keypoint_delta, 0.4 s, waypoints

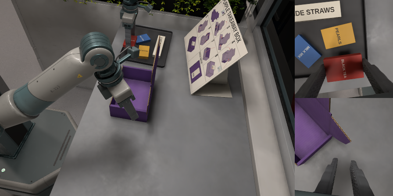R -12 583 393, 31 95 1, 48 -15 -87, 30. L -38 690 892, 0 100 0, -17 0 -99, 83. Base. Camera 1565, 5 79 61, 100 -7 0

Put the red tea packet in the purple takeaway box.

R500500500 L510479487477499511520499489 B500500500
